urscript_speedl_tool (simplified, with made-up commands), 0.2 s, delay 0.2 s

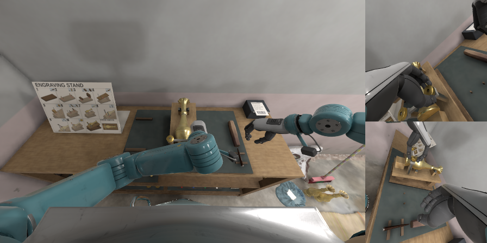R 291 440 252, 0 100 0, -76 0 65, 16, tips 16 31 124, 24 62 125, 7 62 125. L 59 432 249, -1 98 17, 3 17 -98, 25, tips 15 -24 125, 24 -64 126, 6 -66 126. Base. Head 0 52. Camera 642, 0 79 61, 100 0 0

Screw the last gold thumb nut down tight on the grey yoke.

right: speedl(in_tool([0.000, 0.000, 0.000, 0.00, 0.00, 0.00]), a=5)
right: rq_move(212)
right: set_thumb([0.000, 0.000, 0.000])
right: set_index([0.000, 0.000, 0.000])
right: set_middle([0.000, 0.000, 0.000])
left: speedl(in_tool([0.000, 0.003, 0.004, 0.00, -0.01, 1.83]), a=5)
left: rq_move(236)
left: set_thumb([0.002, -0.039, -0.016])
left: set_index([-0.002, 0.025, -0.005])
left: set_middle([0.000, 0.019, -0.010])
set_base([0.000, 0.000, 0.00])
set_head([0.00, 0.00])
